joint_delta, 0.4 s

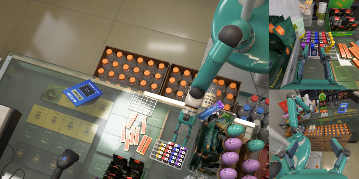R joints 0 13 88 47 97 89, 402 -92 304, -24 90 -36, 96 17 -21, 96. L joints 73 10 116 -155 37 -21, 176 784 75, 5 92 -38, 100 -6 0, 33. Torso joints 507. Camera 42 1155 1681, 23 -31 -92, -93 -34 -12

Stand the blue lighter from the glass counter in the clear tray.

R499500500500499501500 L452392547732441277540
